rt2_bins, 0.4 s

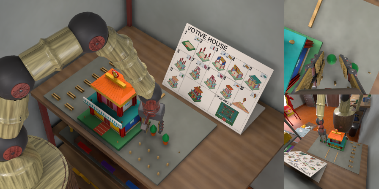R 560 -143 56, 20 8 -98, 36 -93 0, 42. Base. Camera -306 -777 1461, 52 41 -75, 62 -78 0

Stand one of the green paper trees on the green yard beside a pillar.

0 128 128 125 128 128 128 207 128 128 128
